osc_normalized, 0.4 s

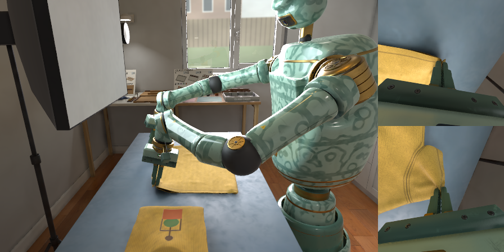R 655 -198 61, 37 -1 -93, 85 41 34, 4. L 585 119 40, 23 -1 -97, 97 1 23, 3. Base. Camera 439 844 461, 4 -95 -30, -100 -3 -2

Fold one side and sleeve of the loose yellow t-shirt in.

[-0.172, 0.005, 0.177, 0.087, -0.108, -0.196, 0.89, -0.057, 0.002, 0.058, 0.006, -0.143, 0.000, 1.00, 0.000, 0.000, 0.000]
